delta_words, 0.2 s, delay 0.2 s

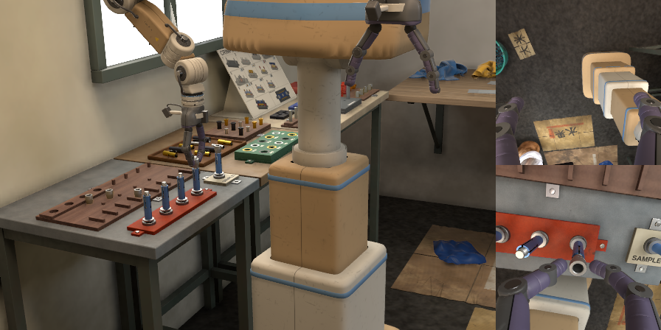R -159 541 1773, -1 100 0, 38 0 93, 25, tips 0 -21 146, 0 21 147. L 231 226 1148, 0 100 0, -84 0 54, 126, tips 0 75 146, 0 -74 147. Base. Camera 641, -1 30 95, 100 3 0

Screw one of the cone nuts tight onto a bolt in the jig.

R right 0 tipaway 1 ccw 48 close 1t500499500i500499500 L right 0 tipaway 0 B500500500
